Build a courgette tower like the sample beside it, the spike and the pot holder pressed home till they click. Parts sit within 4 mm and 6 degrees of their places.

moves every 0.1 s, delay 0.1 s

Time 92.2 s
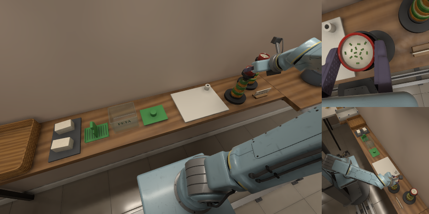C551 R608598387484573566597500524049e587531283

hold
hold
hold
R503492499500500500514
R506483498
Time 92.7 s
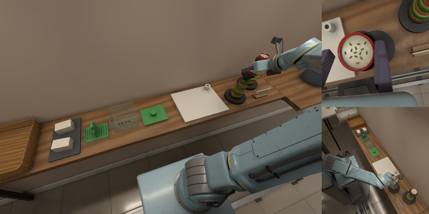C551 R608598387484573566597500524058e587531283

R507477490e493495490
R507474481
R507474472
R506476468
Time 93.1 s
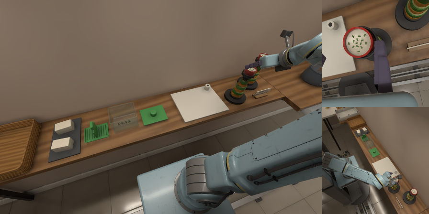C551 R611589382484573566597500524072e583529279

R505484473
R504490481e493497486
R502495491e498500492
Re500500498
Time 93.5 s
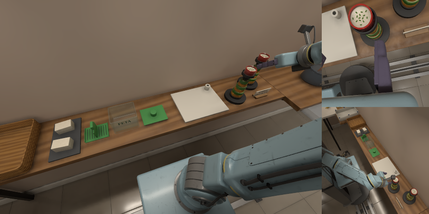C551 R613581371484573566597500524072e577526271

hold
hold
hold
R500500500
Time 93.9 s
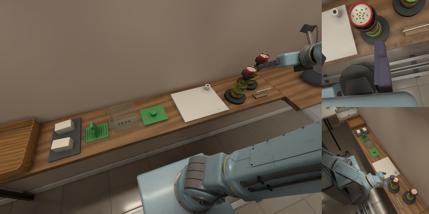C551 R614581370484573566597500524072e577526270

hold
hold
hold
hold
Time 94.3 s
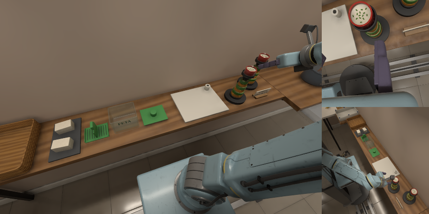C551 R614581370484573566597500524072e577526270

hold
hold
hold
hold
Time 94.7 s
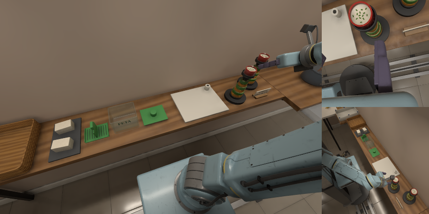C551 R614581370484573566597500524072e577526270

done
